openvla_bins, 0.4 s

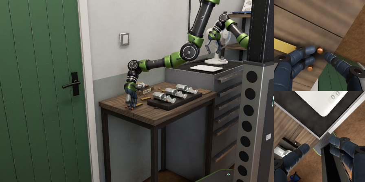R 564 -291 1940, 2 96 28, 100 -3 3, 39, tips 0 -29 145, 12 28 146, -12 28 146. L -34 90 1601, 2 96 28, -41 27 -87, 16, tips 0 17 145, 12 -16 147, -12 -16 146. Base. Camera 558, -2 -96 -28

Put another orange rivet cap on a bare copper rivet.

128 128 128 128 128 128 79 128 128 128 128 128 128 128 128 128 128 133 129 128 128 128 34 128 128 128 128 128 128 128 128 128 128 128 128
